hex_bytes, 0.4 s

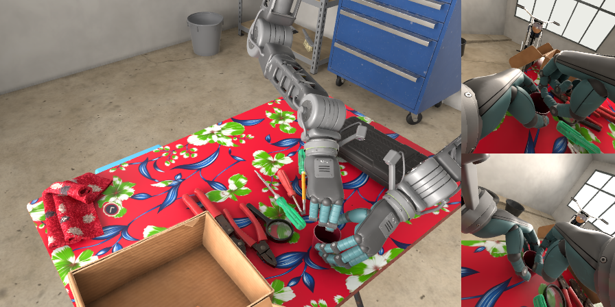R 186 598 508, 2 96 -27, -10 -27 -96, 0, tips 18 40 106, 19 51 108, 7 45 64, -10 42 56. L 186 623 503, -77 59 24, 31 0 95, 44, tips 15 -15 124, 20 -72 125, 4 -75 125, -13 -71 122. Base. Camera 658, 0 63 77, 100 0 0

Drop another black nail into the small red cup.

7F2833826800800800FF27F07738417E188D84D800800800800800800800800800800800800B21800800800800800800800800800800800800800800800
